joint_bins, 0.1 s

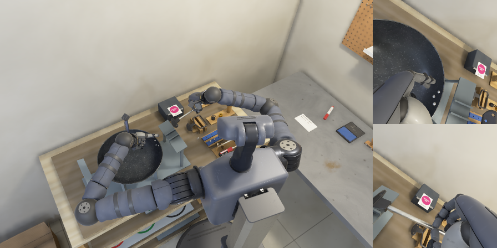R joints 74 22 -63 110 48 -97 61, 524 -9 304, -1 3 -100, 98 22 0, 0, tips 17 38 106, 19 53 107, 6 45 63, -10 43 56, -22 42 51. L joints 19 83 -19 129 86 -57 114, 451 244 282, 15 -87 -48, -56 -47 68, 96, tips 15 12 123, 24 -106 124, 6 -106 125, -10 -40 66, -21 -39 59. Torso joints 731. Base. Camera -417 386 1478, 58 -22 -78, -33 -94 2

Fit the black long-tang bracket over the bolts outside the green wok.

128 128 128 128 128 128 128 1 128 128 128 128 128 128 128 128 128 128 128 128 128 128 128 117 120 143 128 125 120 127 255 128 128 128 128 128 128 128 128 128 128 128 128 128 128 128 129 128 128 128
